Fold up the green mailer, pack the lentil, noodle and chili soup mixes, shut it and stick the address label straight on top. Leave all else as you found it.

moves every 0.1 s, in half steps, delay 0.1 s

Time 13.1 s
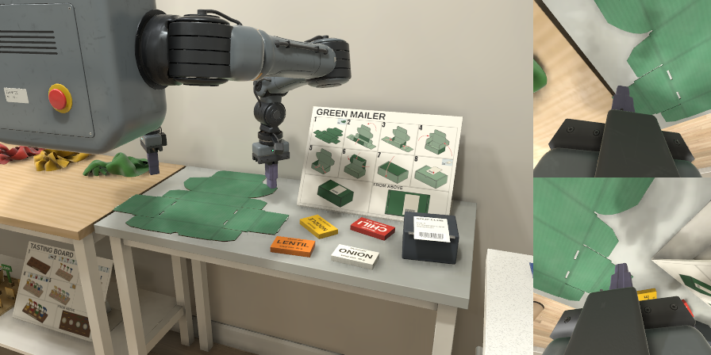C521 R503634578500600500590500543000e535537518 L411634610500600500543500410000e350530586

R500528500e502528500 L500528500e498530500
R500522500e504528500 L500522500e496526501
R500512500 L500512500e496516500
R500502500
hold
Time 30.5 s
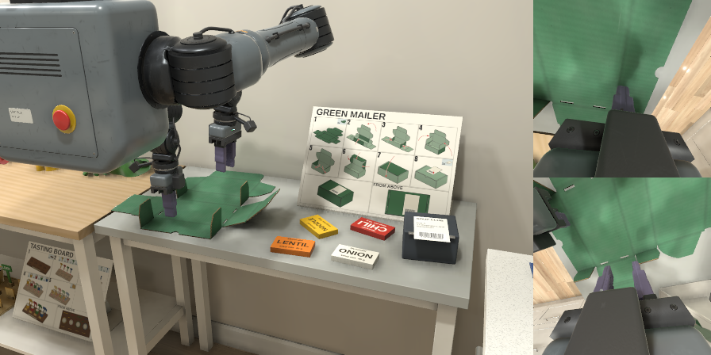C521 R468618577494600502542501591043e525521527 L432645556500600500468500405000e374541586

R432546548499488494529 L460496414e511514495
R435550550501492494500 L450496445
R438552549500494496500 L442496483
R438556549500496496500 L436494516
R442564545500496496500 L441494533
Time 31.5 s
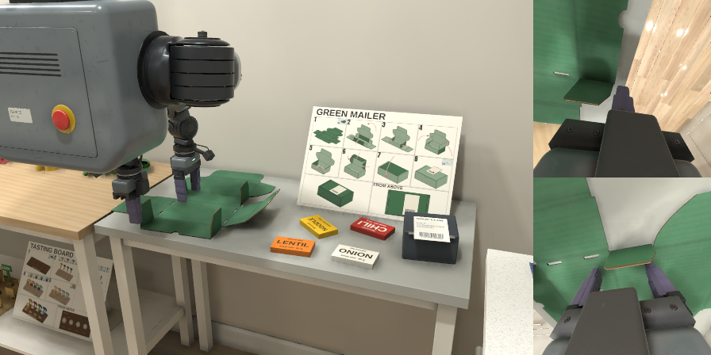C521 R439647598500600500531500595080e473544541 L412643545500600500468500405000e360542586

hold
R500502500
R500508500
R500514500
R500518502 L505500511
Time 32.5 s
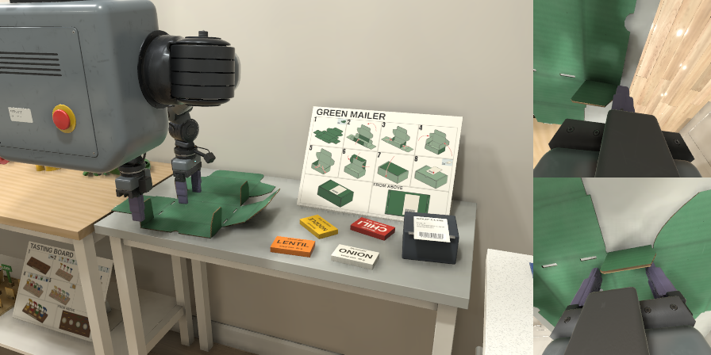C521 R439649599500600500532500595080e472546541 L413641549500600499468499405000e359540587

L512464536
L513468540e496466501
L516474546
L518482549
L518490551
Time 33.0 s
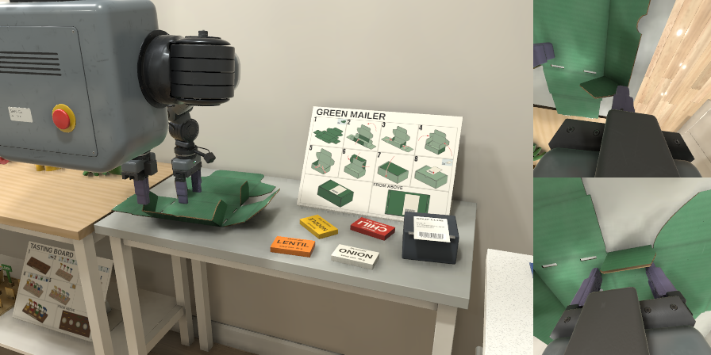C521 R439649599500600500532500595080e472546541 L416632558499600499468499405000e357532587

L518500551
L516510548
L515516542
L509514525
L501512506
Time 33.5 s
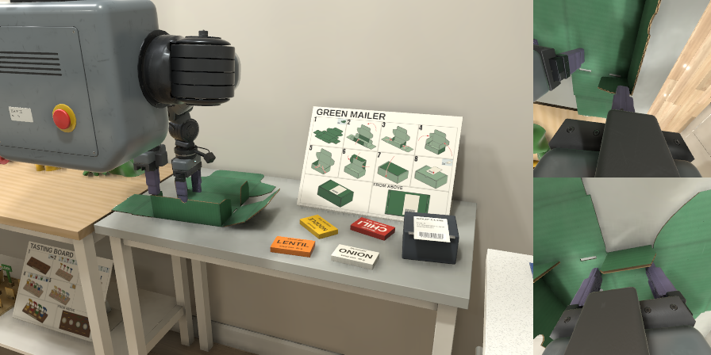C521 R439649599500600500532500595080e472546541 L420632570500600500468500405000e357531587

hold
hold
R514482486503500506500
R530450471504500513500
R545432461506500517500
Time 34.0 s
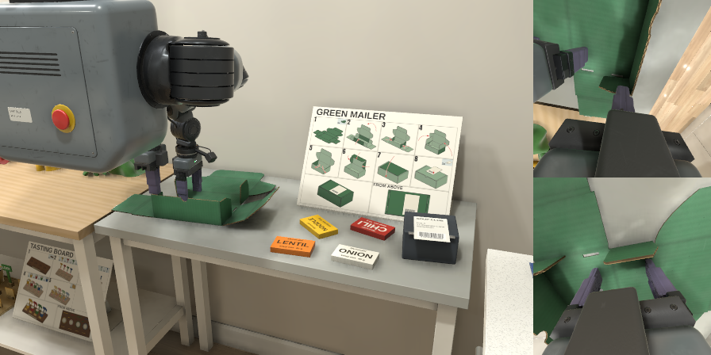C521 R441646597497600501532500595080e477544542 L420632570500600500468500405000e357532587

R547434449507500521500
R544438437507500525500
R537442430507500525500
R510458421507500525500e612492439
R483478409507500525500e590506441
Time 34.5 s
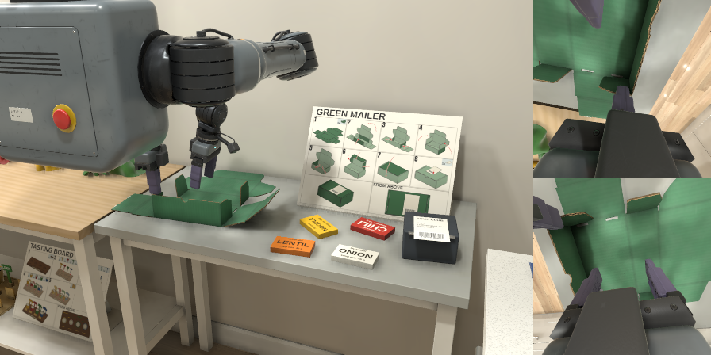C521 R452628579474596509532499595080e523535529 L420632570500600500468500405000e357532587

R466490403507500523500e569522446
R461498410505500521500e552528454
R457528438504500517500e521538476
R455560470503500510500
R454578494
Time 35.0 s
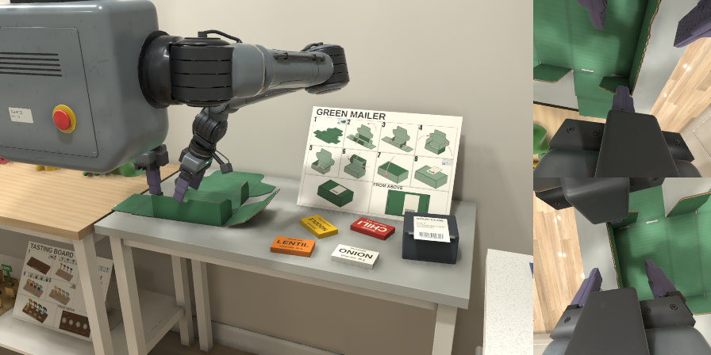C521 R442631560459590514533500595080e534541520 L420632570500600500468500405000e357532587

R461582505
R475552505
hold
hold
hold
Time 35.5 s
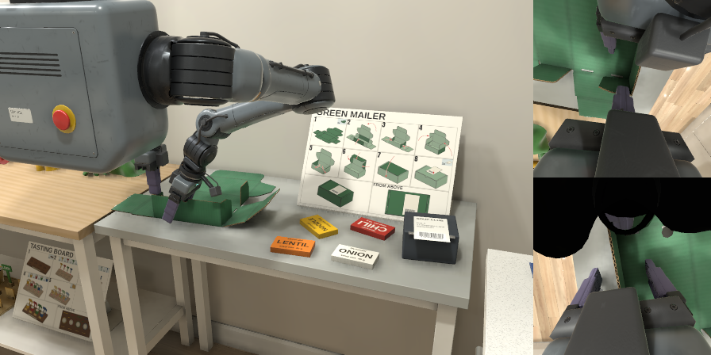C521 R435644561458590514532500595080e527552523 L420632570500600500468500405000e357532587

R500502498500500500460
R500502498500500500460
R500500498500500500460
hold
R502500500500500500460
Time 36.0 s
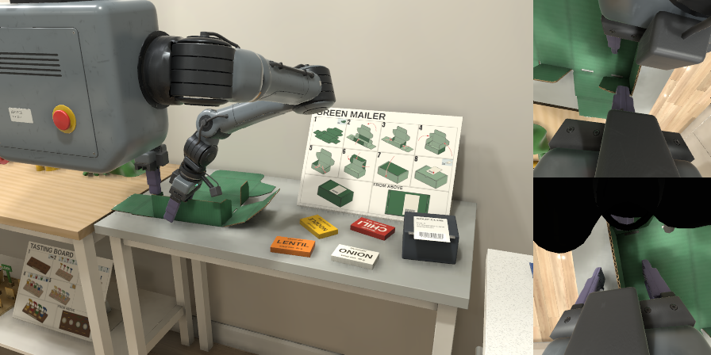C521 R435644561458590515532500595061e527552523 L420632570500600500468500405000e357532587

R502502500500500500460
R500500498500500500460
hold
hold
hold
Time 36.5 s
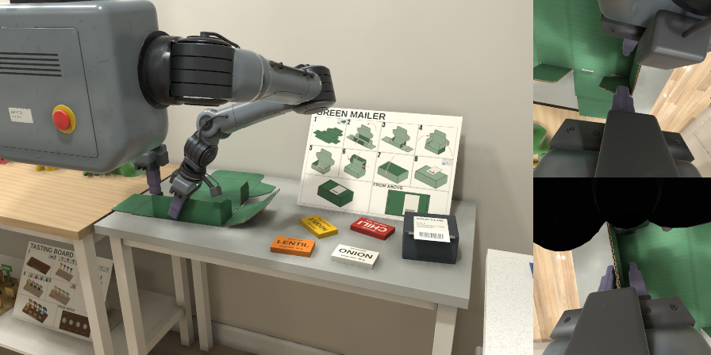C521 R435644561458590515532500595018e527552523 L420632570500600500468500405000e357532587

hold
hold
L500506502
L507486527
L517468559e506470499
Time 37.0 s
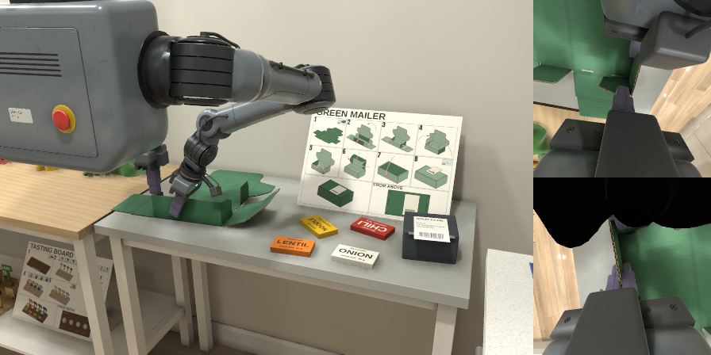C521 R435644561458590514532500595007e527552523 L421632571500600499468499405000e357532587

L526474584
L531492592
L533502593
L533502593
L533502593e542498501
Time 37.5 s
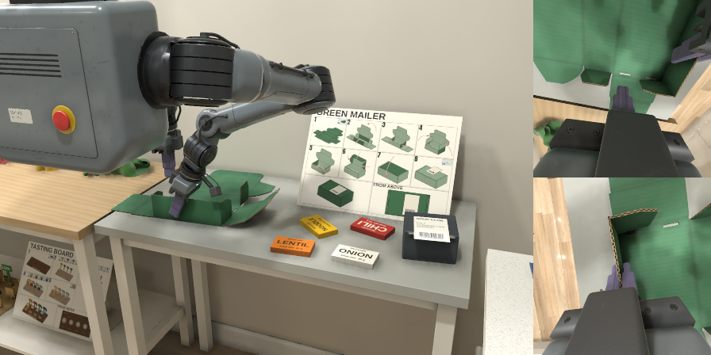C521 R435644561458590514532500595007e527552523 L428628595500600500468499405000e361528587

L533504593e553496498
L531512589
L527528578
L517560544
L506580513
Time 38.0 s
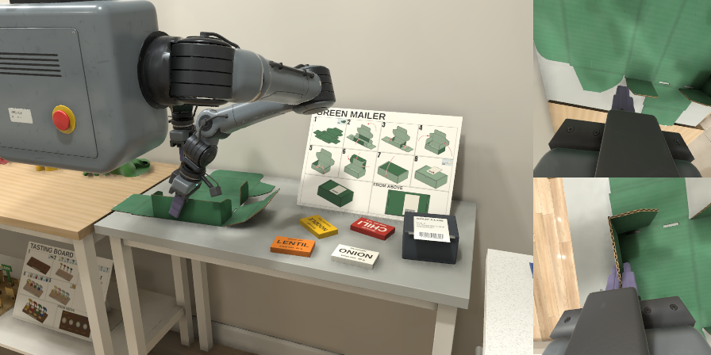C521 R435644561458590514532500595007e527552523 L436635618500600499468499405000e379533586

L498558500
L500520500
hold
hold
L497500490
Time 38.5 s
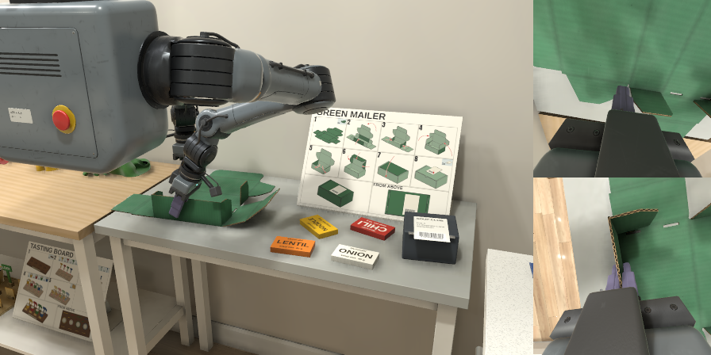C521 R435644561458590514532500595007e527552523 L436643618500600500468500405000e380538585

L494500481
L496498485
L499494494
L496482485
L493468477
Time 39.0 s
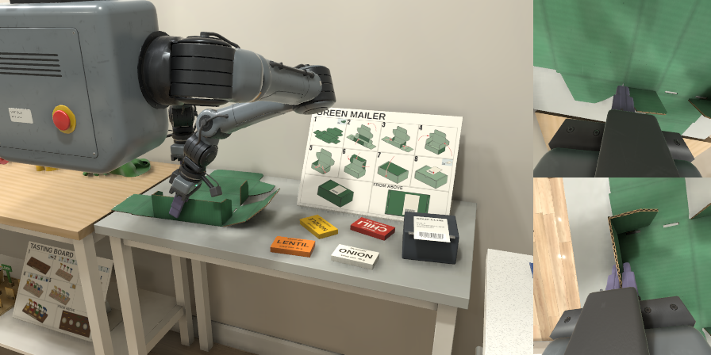C521 R435644560458590514532500595007e527552523 L435641615500600501468501405000e376536586

L490466470
L488472464500500498500
L489478460508500497500
L487482460519500494500e455478505
L487488460523502491500
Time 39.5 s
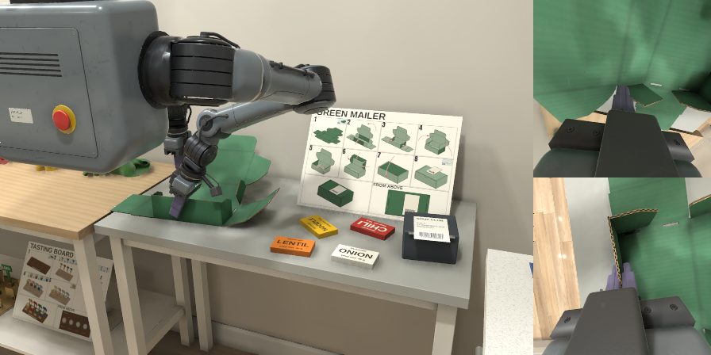C521 R435644560458590513531500595007e527552523 L432633607503599510469510406000e366530587

L487492460525502491500
L485498458527500491500
L485504458525500491500
L485510458519500492500
L487512462513500496500
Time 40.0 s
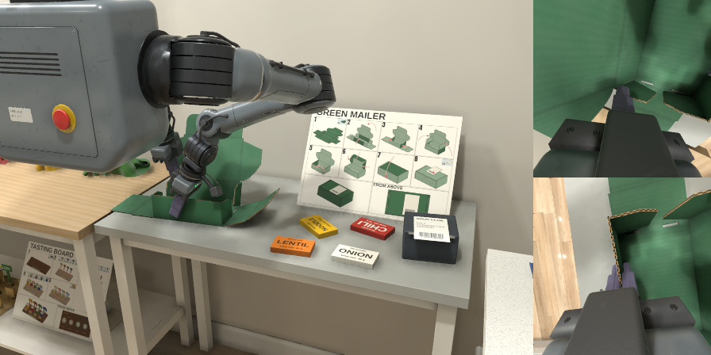C521 R435644560458590514531500595007e527552523 L429630598511594533470535411000e359529587

L488514468494500503500
L491512477475500509500
L492510483466500512500e508494503
L494508483464500512500
L494508483464500512500
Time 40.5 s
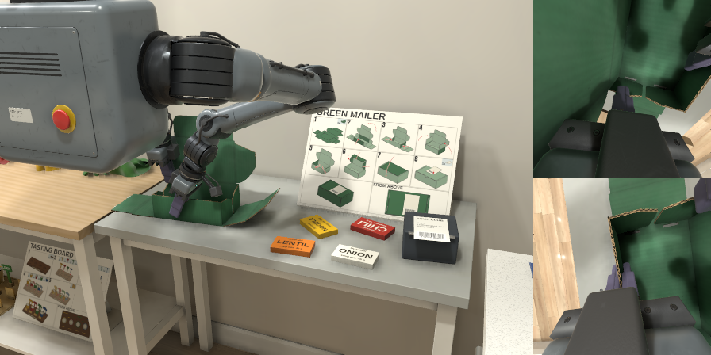C521 R435644561458590514532500595007e527552523 L427632591507598519469520407000e358529587

L494508485468500512500
L495506489479500507500
hold
hold
L499506494498500502540
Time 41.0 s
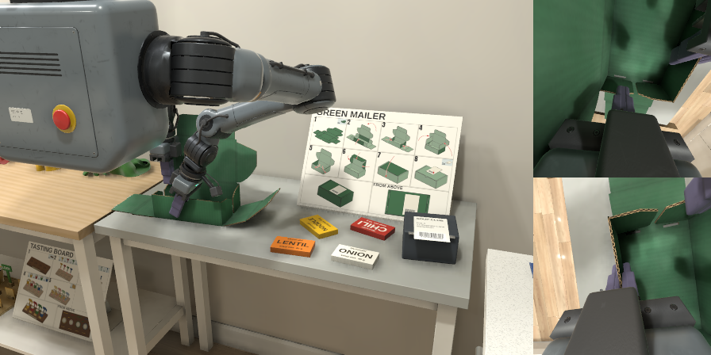C521 R435644561458590514532500595007e527552523 L427632589501600501468501405000e361530587

L497504492498500502540
L496502487498500500540
L494502483498500500540
L492504481500500502540
L493508479500500502526
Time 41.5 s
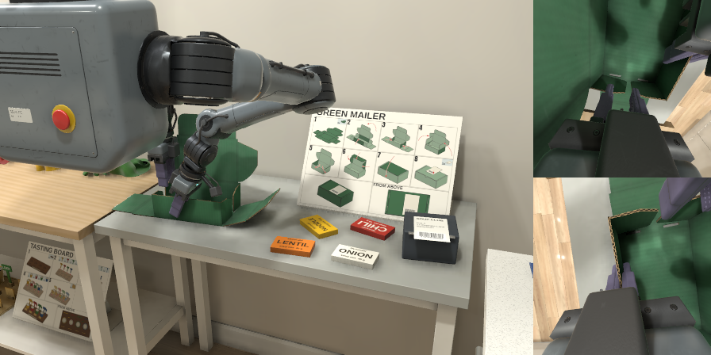C521 R435644561458590515532499595007e527552523 L426632586501600501468501405039e360530587

L493514479
L493518479498500500500
L494514485
hold
hold
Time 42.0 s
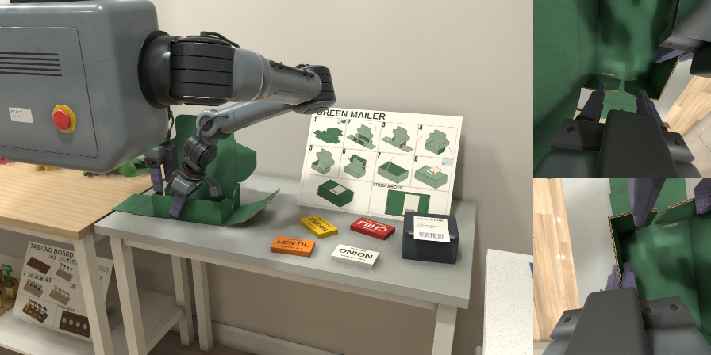C521 R435644561458590515532499595007e527552523 L424632582501600502468502405057e359530587

R502500502498500500540 L497512492498500502496
R503500504498500500540
R503500504500500500540
R505492505500500500540 L495512491
R521458493498498500540
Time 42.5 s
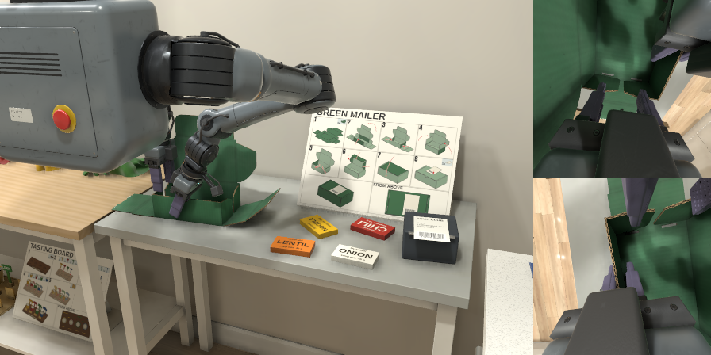C521 R436644562458590514531500595032e527552523 L424633582500600501468501405053e359531587

R540422485498500500540e540442483
R555414483497504496500
R565428482493508489500
R575456483490516483500
R584482486485522478500
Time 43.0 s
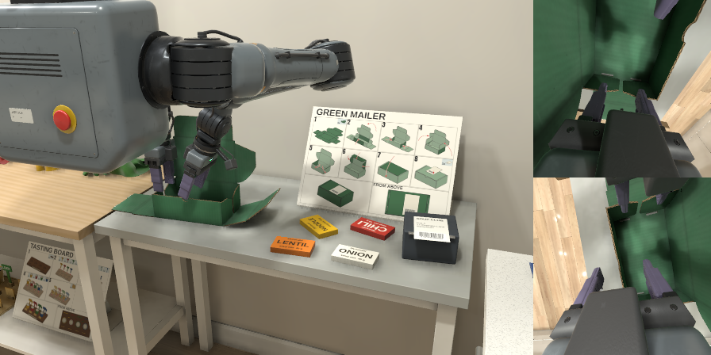C521 R450625559464592513536501593072e537539518 L424633582500600501468501405053e359531587

R586492487483524476500e509464493
R588492487485524476500e509462495
R585496484486528480500
R577496483488532484500
R570496487489534489500
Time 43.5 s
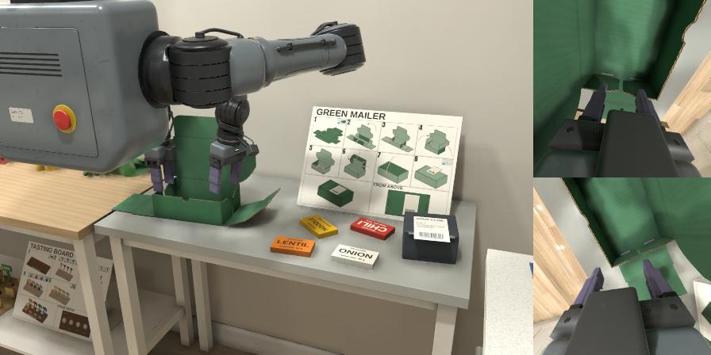C521 R473623555485599506559503581072e541530514 L424633582500600501468501405053e359531587

R566500488493536491500
R562500488495536493500
R560498487495536493500
R560498487495536493500e517490474
R560498487495538493500e517490474
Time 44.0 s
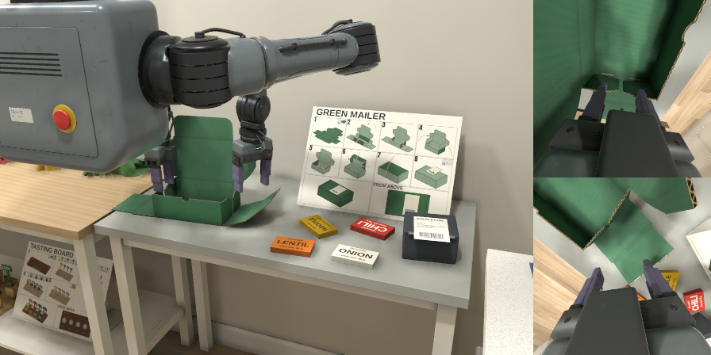C521 R491622553495600504583502556072e547529506 L424633582500600501468501405053e359531587

R558500489495538495500e520496472
R554504491497536496500e517498474
R549506492497536496500
R545508494498538498500
R543510495498538500500
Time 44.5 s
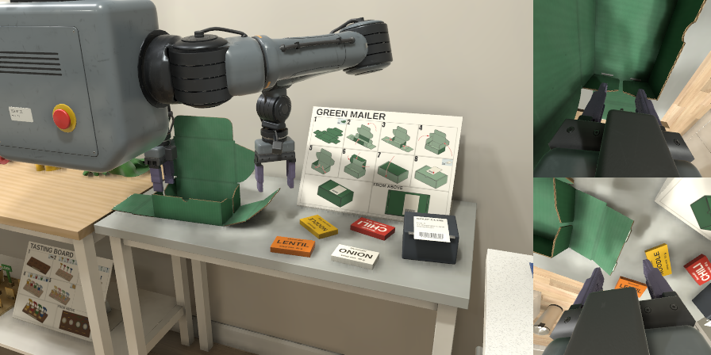C521 R507623551500600501597500523072e551527499 L424633582500600501468501405053e359531587

R541512497498536500500
R538512499500536498500
R536512498500538498500
R536516500500538500500
R534524500500534500500
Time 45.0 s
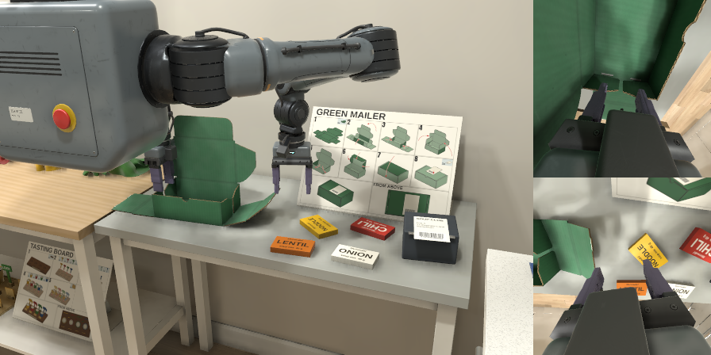C521 R518626551500600500599500486072e554530494 L424633582500600501468501405053e359531587

R524554499500526500500
R512576499500516500500e492532513
R502554498
R500518498
R500502496500500500500
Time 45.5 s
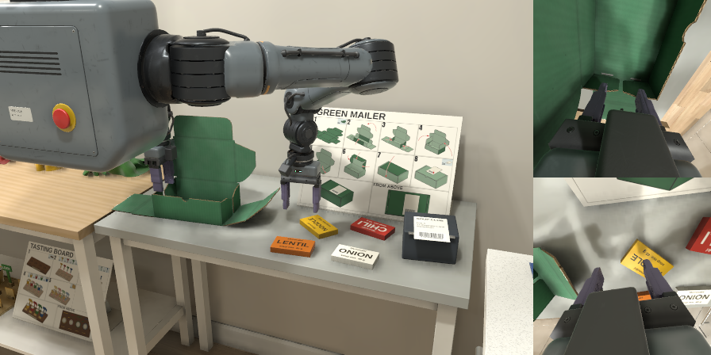C521 R522639551500600500595500469072e554536494 L424633582500600501468501405053e359530587

hold
R494500497
R478502497500502500500
R458502499500502502500
R445492505504502513500
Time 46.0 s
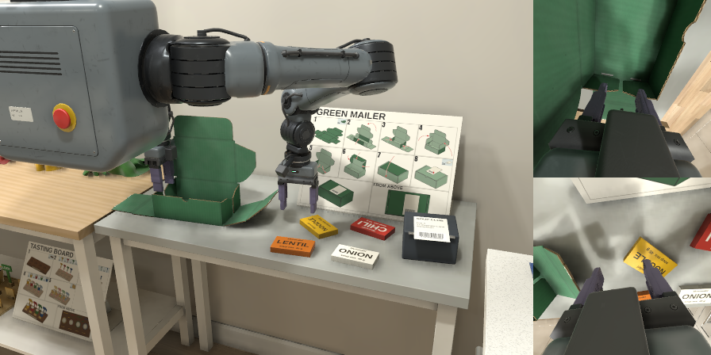C521 R519639551500600500595500468072e553536495 L424633582500600501468501405053e359530587

R440478513507502523500
R439470517507500525500
R439468517507500523500e505494491
R439470519507500523500e502494496
R439472519507500521500
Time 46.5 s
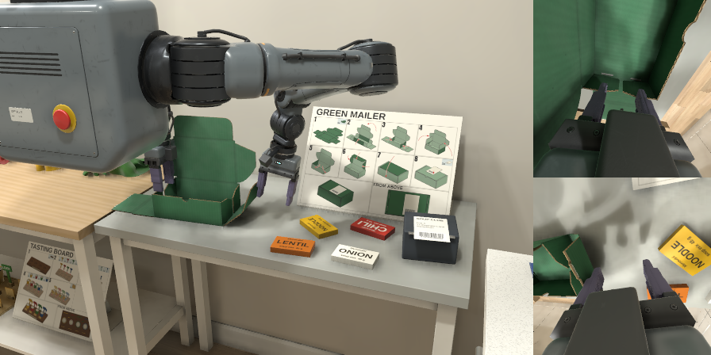C521 R503632556480598507592521468072e554537494 L424633582500600501468501405053e359531587

R437476520506500519500
R437482518506500519500
R437490518507500521500
R439500519509500525500
R439508519509500525500e496526501
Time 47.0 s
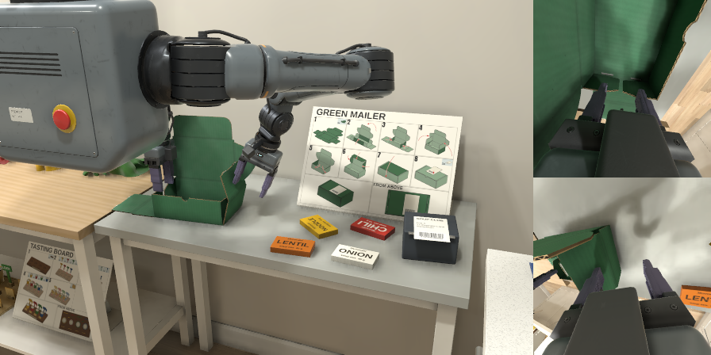C521 R484627562459590514585543471072e553541495 L424633582500600501468501405053e359531587

R441514517507500521500e491524511
R446522515503500506500
R452526514497500494500
R467518508497500492500
hold
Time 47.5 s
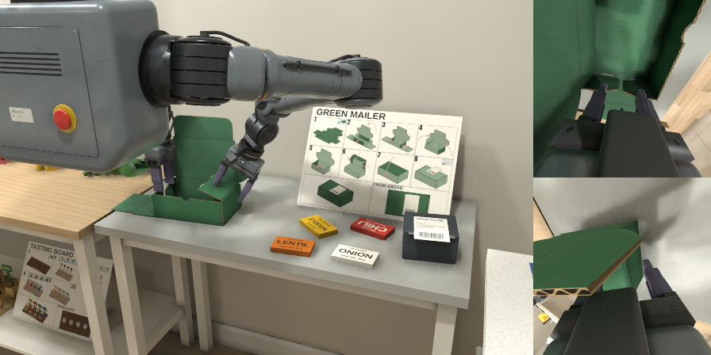C521 R471631567455588515583548472072e549545501 L424633582500600501468501405053e359531587

L497510496
hold
R500504496500500500470
hold
hold
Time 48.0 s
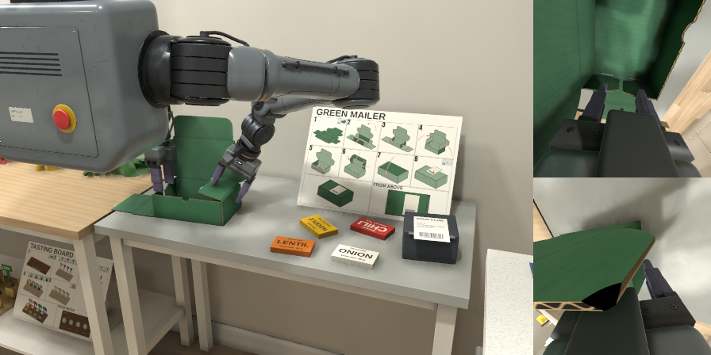C521 R471632567455588516583548471072e548546503 L424633582500600501468501405053e359531587

hold
hold
hold
R498502498500500498500
R500510502504500486500
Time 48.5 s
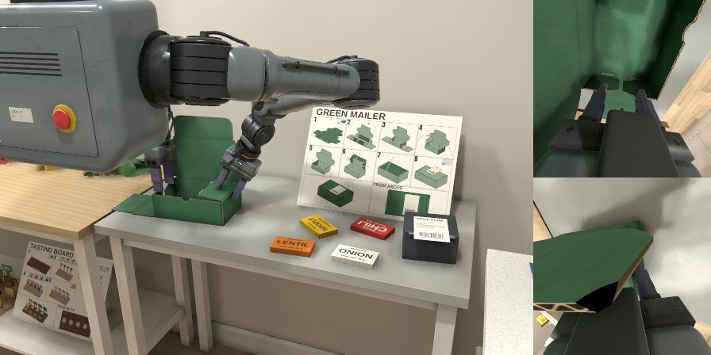C521 R471632567456588516584547472043e548546503 L424633582500600501468501405053e359531587

R501518506509500473500
R501522510514502469500
R503520510516504470500
R505520511516504470500
R502518512518504470500e473498535
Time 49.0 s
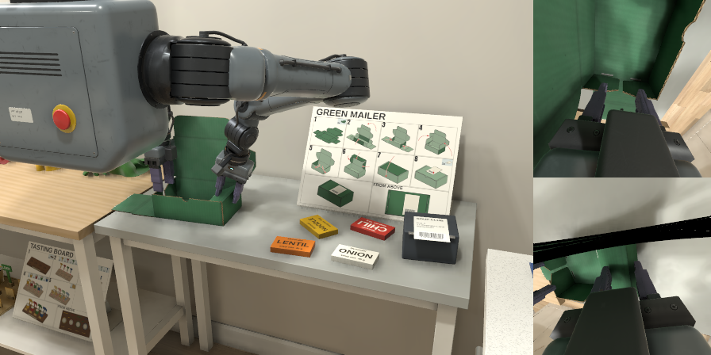C521 R471637569481594528593527474043e542546510 L424633582500600501468501405053e359531587

R502518512520506472500
R504520513520508472500
R505522511519508474500
R504520513521508474500e467532522
R506520513521508474500e466546516
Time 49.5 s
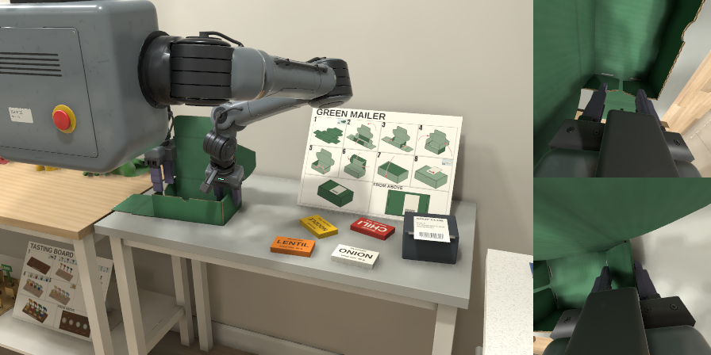C521 R472642574507588546596508472043e534550518 L424633582500600501468501405053e359531587

R504520513521510476500e466552512
R501514506514506486500e481534506
hold
hold
R506502497498502498490e500510496
